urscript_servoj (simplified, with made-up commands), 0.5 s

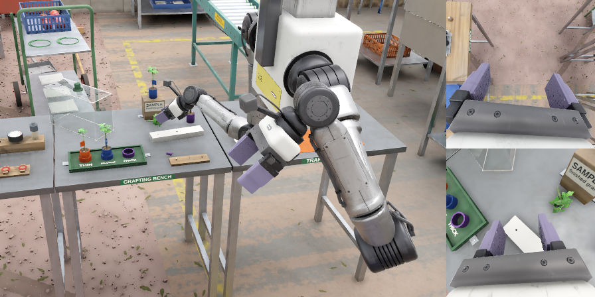R joints -5 -6 60 108 29 -57 144, 302 -575 103, 68 -39 -63, -50 -87 0, 56. L joints -11 57 63 140 -99 106 13, 301 482 528, 70 -1 -71, -9 -99 -7, 94. Torso joints 501. Camera 548 1211 1020, -23 -83 -51, -97 24 5
right: servoj([-0.0804, -0.0986, 1.0555, 1.8786, 0.5141, -0.9919, 2.5052])
right: rq_move(103)
left: servoj([-0.1856, 0.9872, 1.0982, 2.4475, -1.7271, 1.8438, 0.2346])
left: rq_move(0)
set_torso([0.501])

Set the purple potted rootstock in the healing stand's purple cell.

right: servoj([-0.0156, -0.0306, 1.3391, 1.8482, 0.3367, -1.1412, 2.6641])
left: servoj([-0.1857, 0.9875, 1.0979, 2.4480, -1.7270, 1.8439, 0.2355])
